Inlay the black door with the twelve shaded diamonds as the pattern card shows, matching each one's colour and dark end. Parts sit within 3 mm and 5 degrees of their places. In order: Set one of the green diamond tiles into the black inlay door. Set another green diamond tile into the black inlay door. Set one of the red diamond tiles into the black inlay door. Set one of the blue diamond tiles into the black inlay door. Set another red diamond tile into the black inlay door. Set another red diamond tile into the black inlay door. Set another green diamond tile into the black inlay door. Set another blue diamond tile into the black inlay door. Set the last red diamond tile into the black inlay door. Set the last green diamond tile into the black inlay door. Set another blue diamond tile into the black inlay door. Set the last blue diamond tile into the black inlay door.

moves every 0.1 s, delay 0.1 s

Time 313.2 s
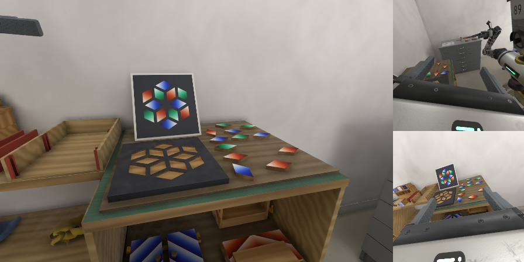C519 R574502287467507594594507532110e624562246 L444490310599507511508537407110e388549269 E492519

hold
R500498500 L500498500
R500494500e500494500 L500494500e500494500
R500488500e500488500 L500488500e500488500
R500483500e500483500 L500483500e500483500
R500478500e501477500 L500478500e500479501
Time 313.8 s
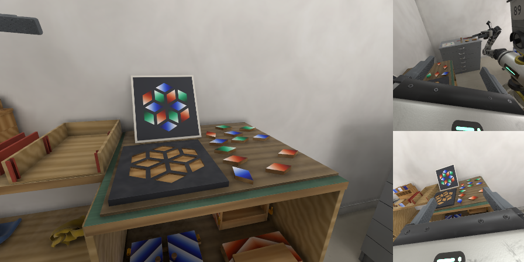C519 R574501287467507594594507532110e624561246 L444489310599507511508537407110e388549269 E492519

R500476500e501475500 L500476500e501477502
R500477500e501476500 L500477500e501477501
R500480500e500481500 L500481500e500480500
R500480500e500480500 L500480500e500480499
R500480500e500481500 L500480500e500480499
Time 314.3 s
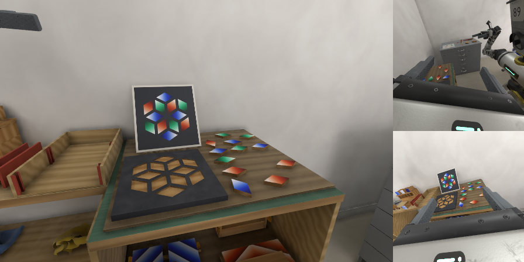C519 R574500287467507594594507532110e625560246 L444488310599507511508537407110e388548270 E492519

R500480500e500480500 L500480500e500480500
R500481500e500481500 L500481500e500481500
R500480500e500480500 L500480500e500480500
R500479500e500480500 L500480500e500480500
R500480500e499480500 L500480500e500480500
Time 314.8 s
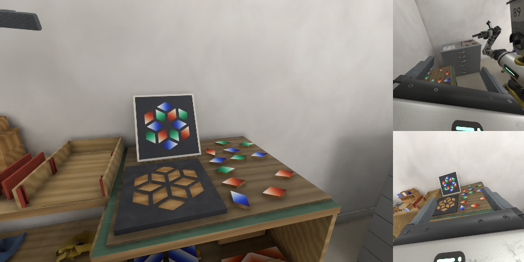C519 R574500287467507594594507532110e625560246 L444488310599507511508537407110e388548270 E492519

R500480500e500480500 L500479500e500479500
R500480500e500480500 L500480500e500480500
R500480500e500480500 L500480500e500480500
R500480500e500481500 L500480500e500480500
R500481500e500481500 L500481500e500480499
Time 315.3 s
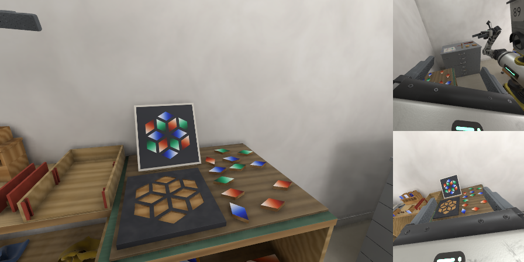C519 R574500287467507594594507532110e625560246 L444488310599507511508537407110e388548270 E492519

R500483500e499484500 L500484500e499483499
R500489500e498490500 L500489500e499488498
R500495500e498496500 L500494500e499494498
hold
hold
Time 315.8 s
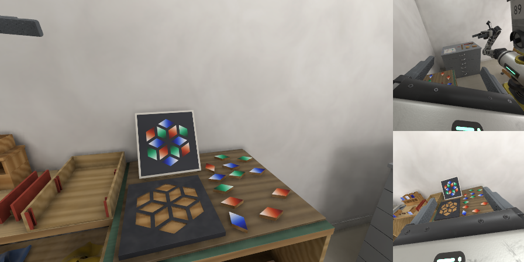C519 R574502287467507594594507532110e624562246 L444490310599507511508537407110e388550269 E492519

hold
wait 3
R500500501500500501500
R500500503499499501500
R499501505499499502500
R499501506499499502500e498500505
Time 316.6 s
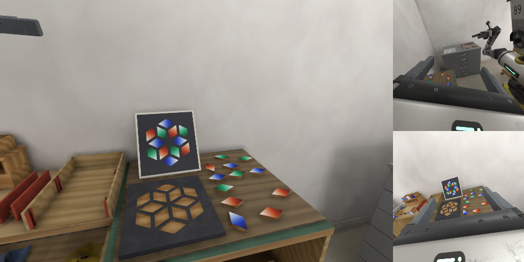C519 R574502288466507594594509533110e624563246 L444490310599507511508537407110e388549269 E492519

R499502507498499503500e498501507
R498502508498499503500e498500506
R497502509497499504500e499501506
R497502510497498504500e498502507
R497503512497498505500e497504507
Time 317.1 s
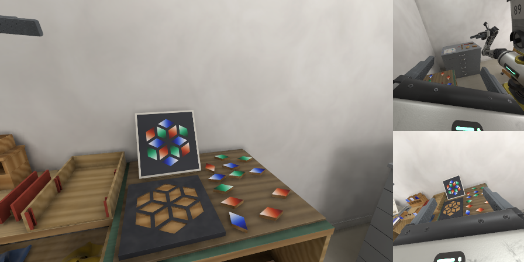C519 R573503293463509593592516535110e623564250 L444490310599507511508537407110e388549269 E492519

R496504513497498505500e497504508
R494504514497497505500e496504510
R492504515496497505500e496502512
R491505516496497505500e496503510
R490505516496497505500e496503511
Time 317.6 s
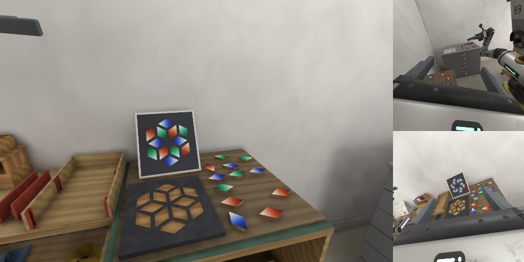C519 R569506301458512590588527538110e621566255 L444490310599507511508537407110e388549269 E492519

R488505517495497505500e496502514
R486506518495496505500e494501515
R484507518495496505500e493502515
R481507518495496505500e493502516
R479507517495496504500e493500516
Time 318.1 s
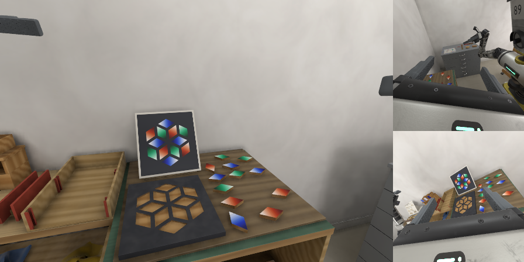C519 R561509311450516585582539541110e618566263 L444490310599507511508537407110e388549269 E492519

R477508517495495503500e493500516
R475509517495495503500e492499517
R473510516495495502500e491499518
R471510514495495501500e491497518
R468510513495495501500e491495518
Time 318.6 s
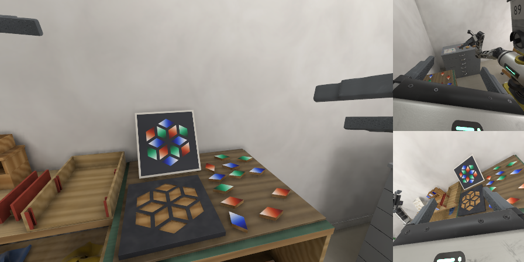C519 R547514319442522578577547544110e614565272 L444490310599507511508537407110e388549269 E492519

R467511512495495500500e491494518
R466512510495495499500e490494519
R465513509495495498500e490493519
R465515507496495498500e490492516
R465516505496496497500e491491516
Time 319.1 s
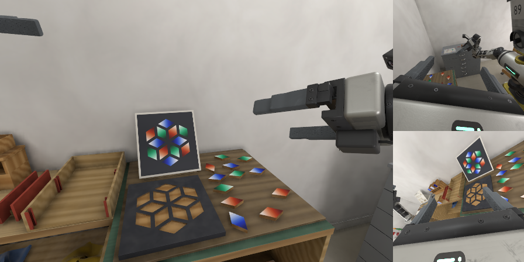C519 R528521325436530570574549546110e608561282 L444490310599507511508537407110e388549269 E492519

R465517503497496496500e490489516
R466518502497496495500e491488515
R468520501497496495500e489488514
R469521500498496494500e491487513
R471522499499497493500e491487513
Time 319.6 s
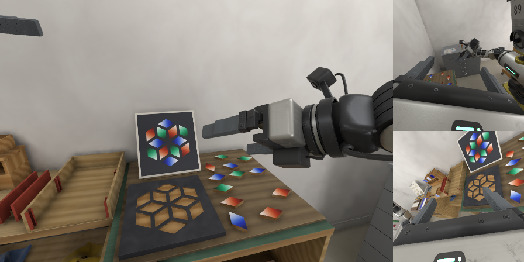C519 R510532326434540564575545549110e603555291 L444490310599507511508537407110e388549269 E492519

R474522499499497493500e492484511
R477523498499497493500e493484509
R480524498499498493500e492485509
R482525498500499492500e490485510
R485525499500499492500e491484508
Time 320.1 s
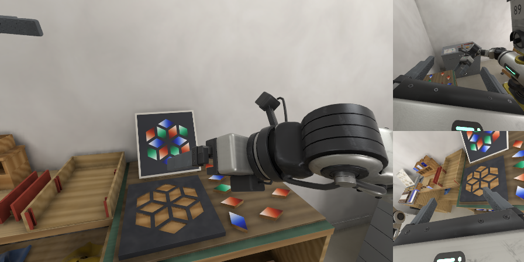C519 R498544325438550561579534551110e597546296 L444490310599507511508537407110e388549269 E492519

R488525499500499492500e494482506
R491525500501499492500e495484505
R494524500501499492500e494486505
R496523501501500492500e494487505
R498521501502500493500e495485503
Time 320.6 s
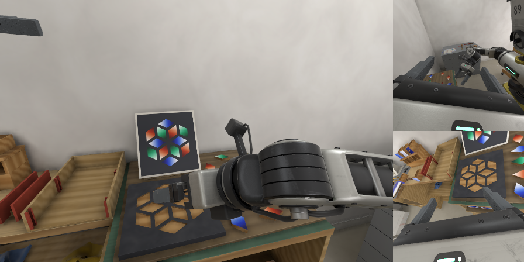C519 R493558326446558561582522553110e594539299 L444490310599507511508537407110e388550269 E492519

R501520502502500493500e495486502
R503519502501500493500e496487501
R503517503501500494500e495487501
R504517503501501494500e497487501
R505514503501501494500e496489501
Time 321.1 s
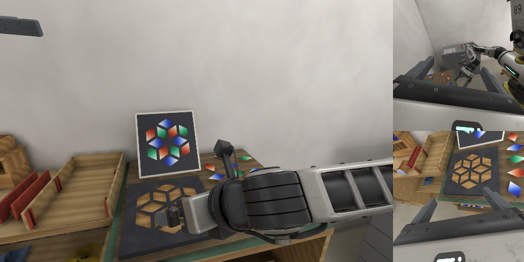C519 R494568327453562563584510553110e592531300 L444490310599507511508537407110e388549269 E492519

R505513503501501495500e497492501
R505511503501501496500e498491500
R505509503501500496500e498493500
R505508502501500497500e499493499
R504506502501501498500 L500500500
